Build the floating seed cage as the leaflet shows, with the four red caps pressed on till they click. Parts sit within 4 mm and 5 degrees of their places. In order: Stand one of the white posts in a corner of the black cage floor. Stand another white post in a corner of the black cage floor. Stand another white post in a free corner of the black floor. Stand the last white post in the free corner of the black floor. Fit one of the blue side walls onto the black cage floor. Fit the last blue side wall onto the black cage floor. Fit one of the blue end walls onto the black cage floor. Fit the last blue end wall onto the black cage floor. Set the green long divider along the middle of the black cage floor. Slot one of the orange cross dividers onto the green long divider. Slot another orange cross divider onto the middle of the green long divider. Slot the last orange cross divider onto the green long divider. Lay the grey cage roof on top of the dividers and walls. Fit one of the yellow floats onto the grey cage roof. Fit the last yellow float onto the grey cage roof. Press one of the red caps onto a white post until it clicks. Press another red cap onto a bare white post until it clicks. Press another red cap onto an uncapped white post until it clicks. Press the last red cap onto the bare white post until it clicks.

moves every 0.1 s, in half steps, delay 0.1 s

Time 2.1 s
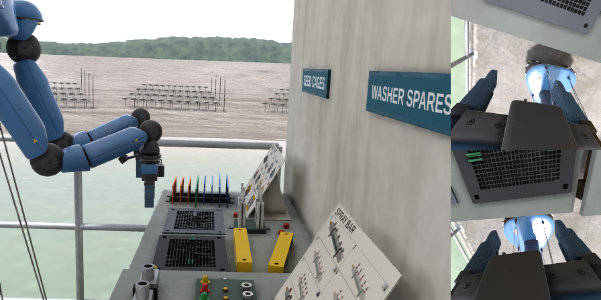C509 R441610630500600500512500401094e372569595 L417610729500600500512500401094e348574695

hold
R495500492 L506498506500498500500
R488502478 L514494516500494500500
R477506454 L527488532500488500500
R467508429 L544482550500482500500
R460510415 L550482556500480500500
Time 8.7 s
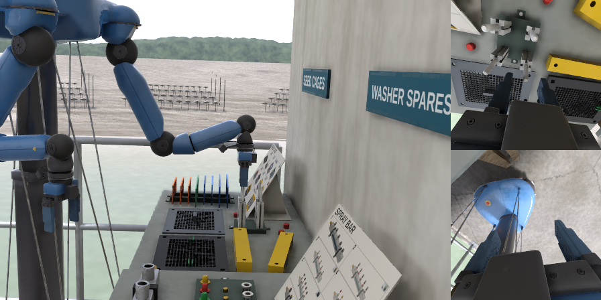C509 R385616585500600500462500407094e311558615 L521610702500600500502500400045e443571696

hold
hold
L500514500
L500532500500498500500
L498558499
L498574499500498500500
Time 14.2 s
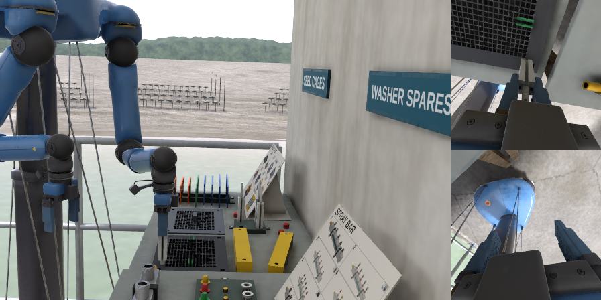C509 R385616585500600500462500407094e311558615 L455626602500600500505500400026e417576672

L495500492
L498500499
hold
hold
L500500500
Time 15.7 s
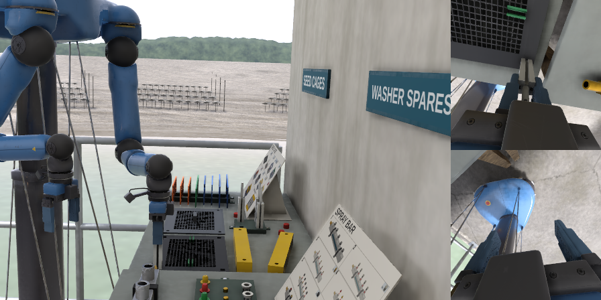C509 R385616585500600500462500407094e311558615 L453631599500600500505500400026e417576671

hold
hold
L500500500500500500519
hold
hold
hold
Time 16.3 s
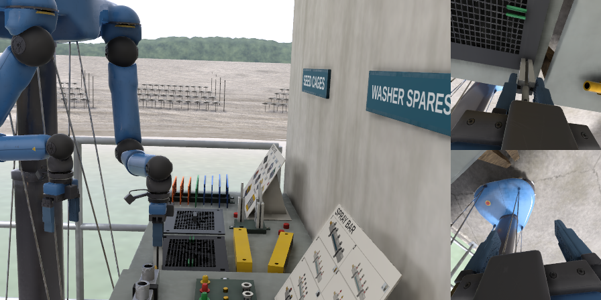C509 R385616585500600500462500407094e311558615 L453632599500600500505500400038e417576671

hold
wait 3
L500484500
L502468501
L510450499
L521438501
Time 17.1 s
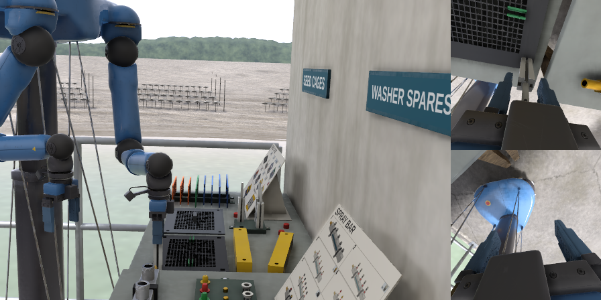C509 R385616585500600500462500407094e311558615 L453629599500600499505499400045e417576670

L547438511
L572446525
L581460544500502500500
L579474562
L571484574
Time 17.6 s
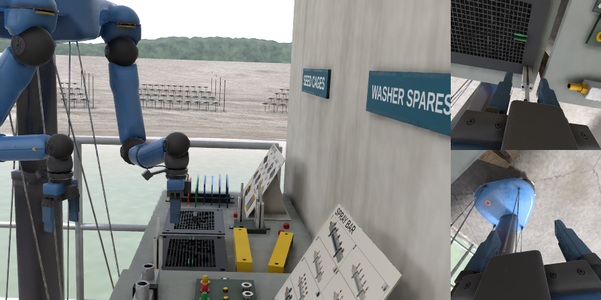C509 R385616585500600500462500407094e311558615 L467614604500600499504499400045e423574669

L565488580
L563492583
L559496585
L558498587
L558498587503502499500
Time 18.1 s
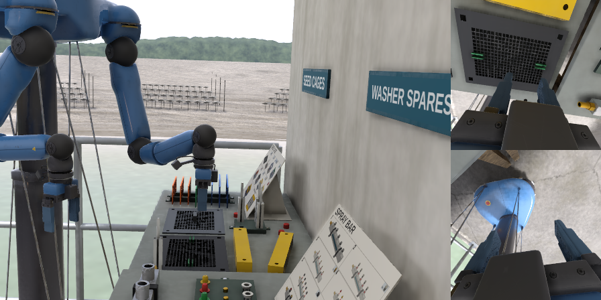C509 R385616586500600500462500407094e311558616 L486611626499600499504499400045e427575676

L558496587
L558496587
L558498587
L557498589
L556496588
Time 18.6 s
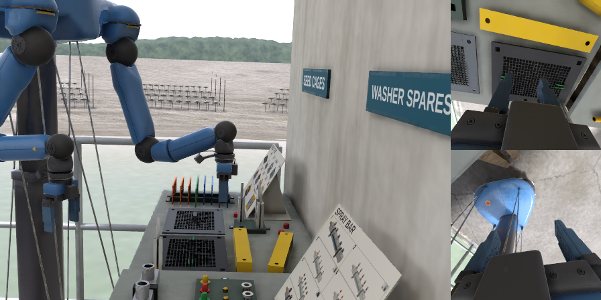C509 R385616585500600500462500407094e311558616 L502610651499600499503500400045e433574682

L557496586
L557498586501502498500
L558498587
L558498587
L558498587
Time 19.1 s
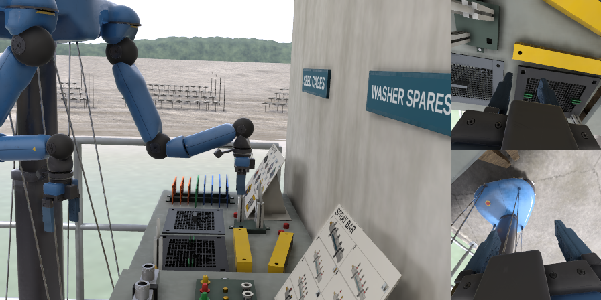C509 R385616585500600500462500407094e311558616 L518610675500600500502500400045e442571687

L559500585
L559500583
L549500572
L540500556
L525500535
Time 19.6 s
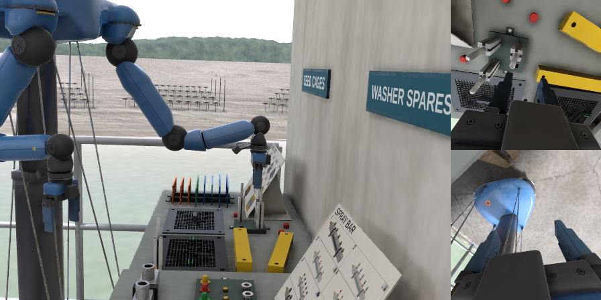C509 R385616586500600500462500407094e311558616 L534610698500600500502500400045e456564695

L511500516
L504500505
L502498501
hold
hold
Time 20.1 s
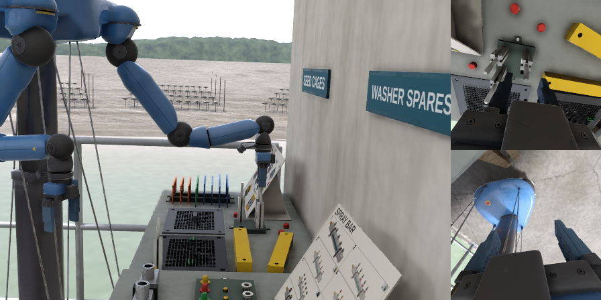C509 R385616585500600500462500407094e311558615 L538610703500600500502500400045e459562697

L500514500
L500534500500502500500
L498558499
L500574500
L500574500
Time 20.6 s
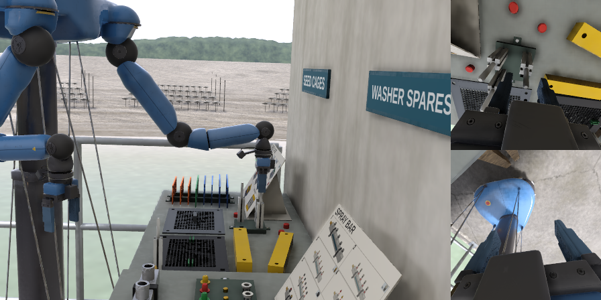C509 R385616586500600500462500407094e311558615 L538617703500600500501500400045e458562697

L500560500
L500540500
L500520500
L500506500
hold
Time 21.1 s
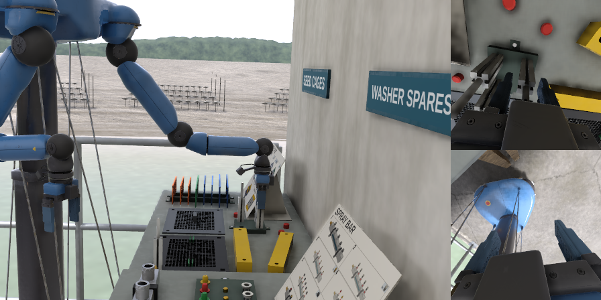C509 R385616586500600500462500407094e311558615 L538632703500600500501500400045e459562697

L498500499500500500470
hold
hold
hold
hold
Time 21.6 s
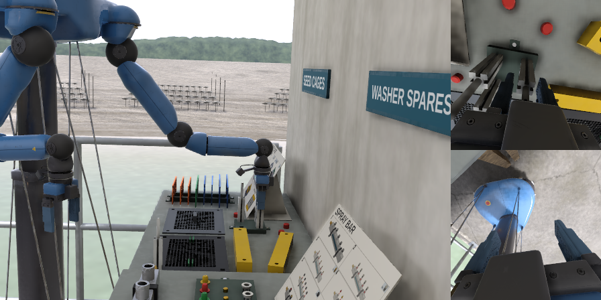C509 R385616585500600500462500407094e311558615 L538632703500600500501500400033e459562697

hold
L500498500
L500490500
L500480500
L500466500
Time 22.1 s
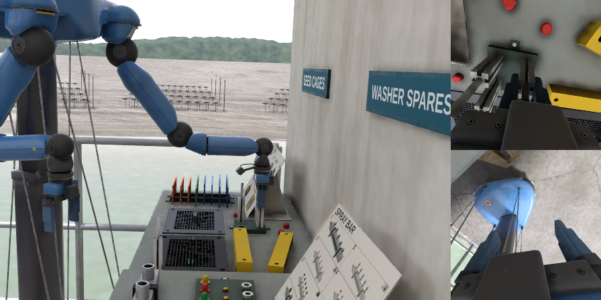C509 R385616585500600500462500407094e311558615 L538630703500600500501500400026e459562697

L500456500
L500462500
L500476500
L500488500
L500496500
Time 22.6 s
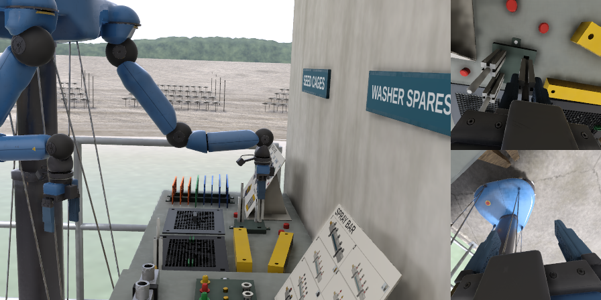C509 R385616585500600500462500407094e311558615 L538622703500600500501500400026e458562697

hold
hold
L494496484
L485494467
L474492441
L464492415500498500500
